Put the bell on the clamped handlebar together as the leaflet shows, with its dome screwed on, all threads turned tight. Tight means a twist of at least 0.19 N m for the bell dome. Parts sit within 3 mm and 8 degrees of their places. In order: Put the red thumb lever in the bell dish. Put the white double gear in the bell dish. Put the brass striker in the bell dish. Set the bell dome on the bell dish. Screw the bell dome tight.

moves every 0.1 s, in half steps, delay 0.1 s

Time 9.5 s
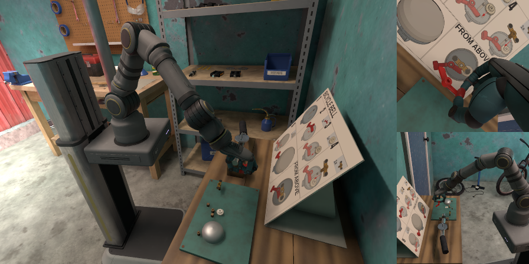C530 R527600362505600498590495457005t515526590i515550592m506537553e456512419

R508478558498574501500
R510486563498572501500e547536656
R511488574496580502500e556574683
R510490587496590502500e557618698
R514488601494600501500e549652690
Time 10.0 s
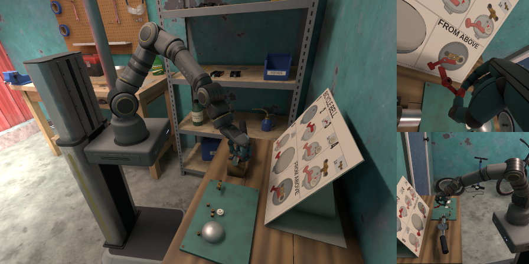C530 R527597376502600497554497416005t515526590i515550592m506537553e462515447

R515490609494606501500
R514494612494608501500
R510500612495608502500
R509502610497608503500
R506504609498608505500
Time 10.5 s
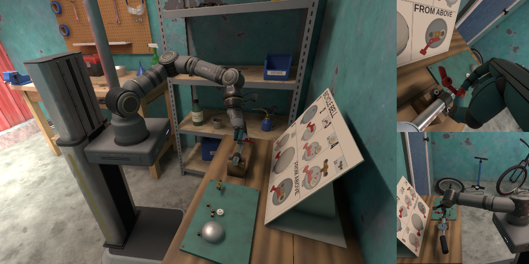C530 R530596398500600494482495402005t515526590i515550592m506537553e470543475

R508504608500606504500
R507504606500604504500
R505504596501594506500
R503504582502582505500e536504438
R501502556502556504500
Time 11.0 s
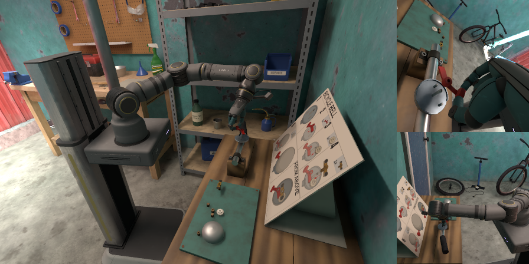C530 R532596420495600496421494439005t515526590i515550592m506537553e479553469

R500500530502532504500
hold
hold
hold
R499500498502500499500
